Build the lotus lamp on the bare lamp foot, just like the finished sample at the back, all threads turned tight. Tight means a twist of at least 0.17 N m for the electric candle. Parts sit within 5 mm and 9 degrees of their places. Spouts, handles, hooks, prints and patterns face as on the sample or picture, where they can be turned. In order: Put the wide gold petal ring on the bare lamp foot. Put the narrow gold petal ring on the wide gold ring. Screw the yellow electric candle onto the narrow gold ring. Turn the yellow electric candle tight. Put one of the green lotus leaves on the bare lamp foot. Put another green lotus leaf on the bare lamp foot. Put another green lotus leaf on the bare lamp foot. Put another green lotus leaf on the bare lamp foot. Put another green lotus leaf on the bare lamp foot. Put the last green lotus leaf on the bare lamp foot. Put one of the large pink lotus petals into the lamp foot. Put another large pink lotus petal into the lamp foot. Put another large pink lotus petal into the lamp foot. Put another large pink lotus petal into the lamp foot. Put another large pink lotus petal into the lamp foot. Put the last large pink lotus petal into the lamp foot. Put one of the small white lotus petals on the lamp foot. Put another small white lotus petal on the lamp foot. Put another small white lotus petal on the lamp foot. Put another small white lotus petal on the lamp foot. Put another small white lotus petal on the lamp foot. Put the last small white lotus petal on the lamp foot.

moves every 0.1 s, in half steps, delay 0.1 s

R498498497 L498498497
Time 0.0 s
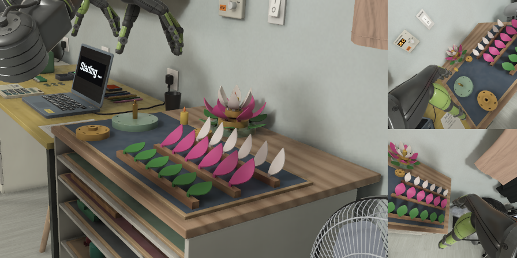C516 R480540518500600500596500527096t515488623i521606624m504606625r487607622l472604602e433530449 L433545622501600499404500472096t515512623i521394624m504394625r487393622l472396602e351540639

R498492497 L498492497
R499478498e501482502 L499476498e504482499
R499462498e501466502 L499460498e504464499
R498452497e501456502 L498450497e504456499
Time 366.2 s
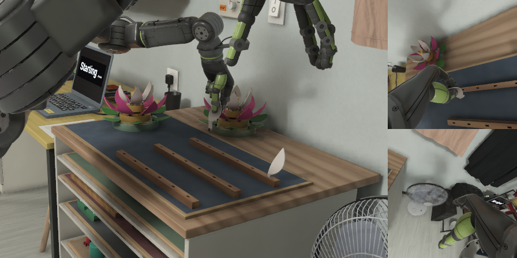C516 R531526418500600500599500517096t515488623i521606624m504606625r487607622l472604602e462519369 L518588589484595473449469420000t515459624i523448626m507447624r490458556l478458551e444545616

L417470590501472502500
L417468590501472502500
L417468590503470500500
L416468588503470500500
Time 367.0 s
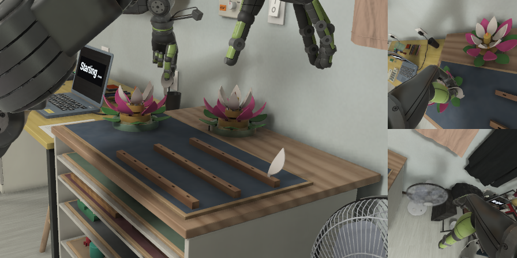C516 R531526419500600499599500517096t515488623i521606624m504606625r487607622l472604602e463519369 L483575629497596471489471405000t515459624i523448625m507447624r490457556l478458551e404522628

L423472580501472502500
L431476574503474500500
L439486566503478500500e462468486
L450508553501482502500e476484491
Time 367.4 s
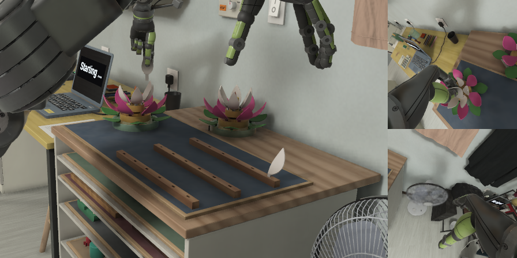C516 R531526419500600499599500517096t515488623i521606624m504606625r487607622l472604602e463519369 L467569648503596472509472404000t515459624i523448625m507447624r490457556l478458551e391508625

L461530542500486500500
L470550530500490500500
L480560520503492500500
L490556510
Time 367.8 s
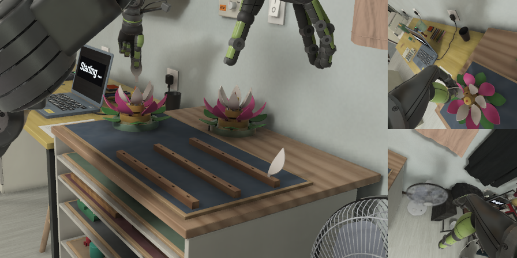C516 R531526419500600499599500517096t515488623i521606624m504606625r487607622l472604602e463519369 L457577658506596473521472406000t515459624i523448626m507447624r490457556l478458551e388506624

L495544504
L497528500500500500500
L499514498
hold
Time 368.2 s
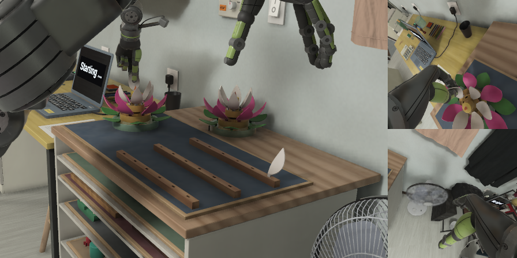C516 R531526419500600499599500517096t515488623i521606624m504606625r487607622l472604602e463519369 L456586659506596474522473406000t515459624i523448626m507447624r490457556l478458551e389507625

hold
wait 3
L500496497
Li499506498m499505498
L500498497
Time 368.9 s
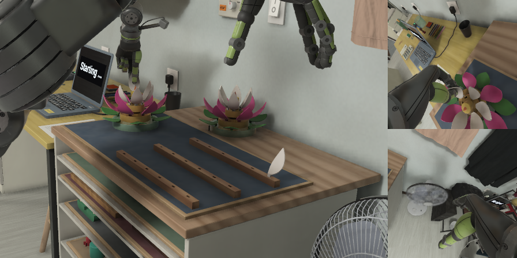C516 R531526419500600499599500517096t515488623i521606624m504606625r487607622l472604602e463519369 L456586659506596474522473406000t515459624i523448625m507447624r490457556l478458551e389507625

hold
hold
L499504498497498500500
L499508498494496502500
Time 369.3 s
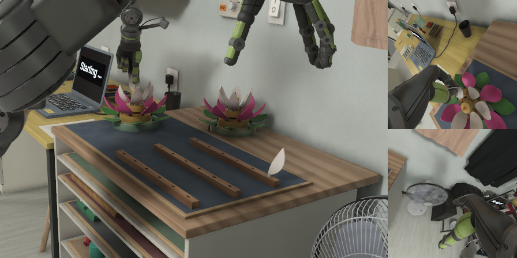C516 R531526419500600499599500517096t515488623i521606624m504606625r487607622l472604602e463519369 L456586659506596474522473406000t515460624i524449626m506447624r490457556l478458551e389507625

L499508498494496502500
L500506497496496501500
hold
hold
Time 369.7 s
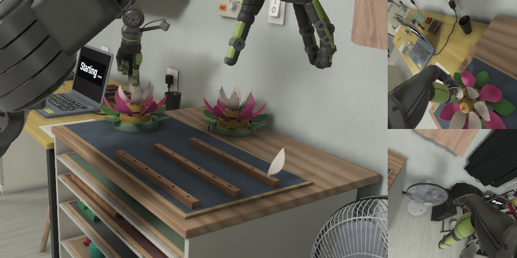C516 R531526419500600499599500517096t515488623i521606624m504606625r487607622l472604602e463519369 L456589659506595470525470408000t515460624i524449626m506447624r490457556l478458551e391509625

L499498498
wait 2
L499502498
L499506498503502500500
L498508497
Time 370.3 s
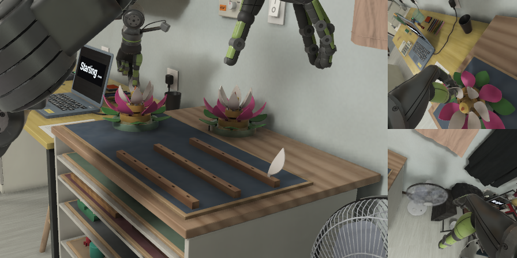C516 R531526419500600499599500517096t515488623i521606624m504606625r487607622l472604602e463519369 L456589659506595470525470408000t515460624i524449626m506447624r490457556l478458551e391509625

L498508497
L496506498
L496504498504500502500
L498504497511500502500
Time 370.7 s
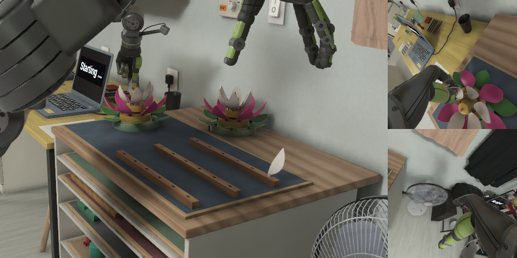C516 R531526419500600499599500517096t515488623i521606624m504606625r487607622l472604602e463519369 L456591658505596472525471407000t515460624i524449626m506447624r490457556l478458551e391509626

L499504496517502502500
L499502496
hold
L499502498
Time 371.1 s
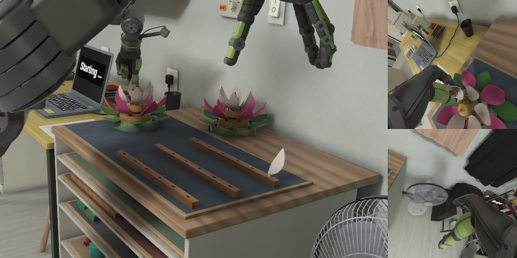C516 R531526419500600499599500517096t515488623i521606624m504606625r487607622l472604602e463519369 L456592658504598479524479405000t515459624i524448626m506447625r490457556l478458551e391509626

hold
hold
hold
L501502492519498506500t503481492i497511496m499510495r500500501l501501501
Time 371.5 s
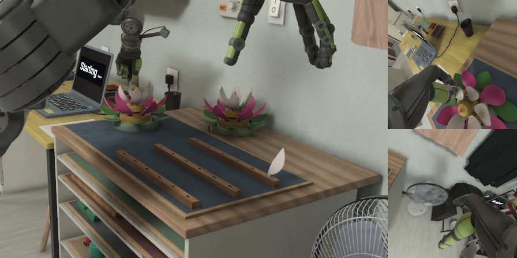C516 R531526419500600499599500517096t515488623i521606624m504606625r487607622l472604602e463519369 L456592658504598479524479405000t515459624i524448626m506447625r490457556l478458551e391509626

L504504489536498511500t505468483i495517492m499516490
L504504489533498508500t506464479i494521490m499519488
L502504493525498504500t506464479i493521489
L500506497518498504500m499520487l500499499
